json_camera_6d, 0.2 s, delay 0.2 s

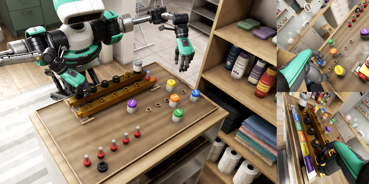R -275 2 1136, -6 75 66, 98 16 -10, 46, tips 14 17 124, 23 77 125, 6 79 126, -10 40 60, -21 40 54. L 203 -130 1205, -7 75 66, -30 -64 70, 47, tips 15 -16 124, 24 -78 125, 6 -78 125, -10 -40 66, -21 -39 59. Base. Camera 1707, 6 -75 -66
{"right": {"position": [-0.275, 0.002, 1.136], "rotation": [0.182, -0.640, 0.746, 0.981, 0.165, -0.098], "gripper": 0.046, "thumb": [0.014, 0.017, 0.124], "index": [0.023, 0.077, 0.125], "middle": [0.006, 0.079, 0.126], "ring": [-0.010, 0.040, 0.060], "little": [-0.021, 0.040, 0.054]}, "left": {"position": [0.203, -0.130, 1.205], "rotation": [-0.950, 0.150, -0.273, -0.303, -0.643, 0.704], "gripper": 0.047, "thumb": [0.015, -0.016, 0.124], "index": [0.024, -0.078, 0.125], "middle": [0.006, -0.078, 0.125], "ring": [-0.010, -0.040, 0.066], "little": [-0.021, -0.039, 0.059]}, "base": [0.000, 0.000, 0.000]}

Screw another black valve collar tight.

{"right": {"position": [-0.275, 0.003, 1.135], "rotation": [-0.214, -0.655, 0.725, 0.975, -0.096, 0.201], "gripper": 0.047, "thumb": [0.014, 0.016, 0.124], "index": [0.023, 0.078, 0.125], "middle": [0.006, 0.078, 0.126], "ring": [-0.010, 0.040, 0.065], "little": [-0.021, 0.040, 0.057]}, "left": {"position": [0.203, -0.130, 1.205], "rotation": [-0.950, 0.150, -0.273, -0.303, -0.643, 0.704], "gripper": 0.048, "thumb": [0.016, -0.015, 0.124], "index": [0.024, -0.079, 0.125], "middle": [0.006, -0.078, 0.125], "ring": [-0.010, -0.040, 0.066], "little": [-0.021, -0.039, 0.060]}, "base": [0.000, 0.000, 0.000]}
